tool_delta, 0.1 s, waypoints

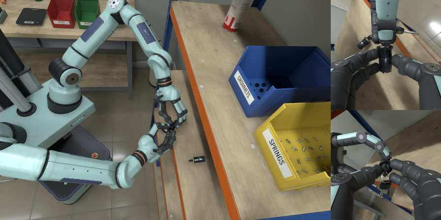R 115 707 382, 62 19 76, 46 70 -55, 12, tips 0 -18 175, 15 17 177, -15 17 178. L 144 711 429, 33 73 -59, -71 61 35, 20, tips 0 21 176, 15 -21 178, -15 -22 177. Camera 810, 12 82 57, 99 -14 0

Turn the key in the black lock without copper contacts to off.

R500500499499499499490t500505501i500494500m500493501 L501500500500499499485t500475489i500521492m500520492
